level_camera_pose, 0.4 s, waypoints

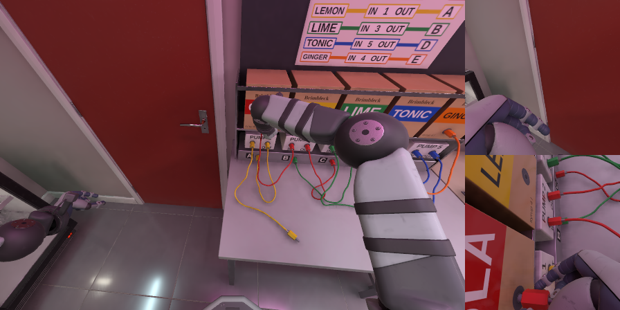R 128 402 574, -21 35 91, 64 75 -14, 15, tips 13 20 105, 13 58 106, 6 36 60, -8 33 54. L -408 460 268, 37 77 53, 82 0 -57, 16, tips 13 -19 104, 13 -60 105, 6 -36 63, -8 -34 55. Base. Head 0 45. Camera 648, 0 71 71, 100 0 0
R532601394479535591564575486015t500500500i500500500m500500500r500500500 L398615317537577553582500443016t500500500i500500500m500500500r500500500 B500500500 E500500

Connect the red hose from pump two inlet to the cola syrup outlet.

R531602389470536588565575492016t500499500i500501500m500500502r500500504 Lm500499499
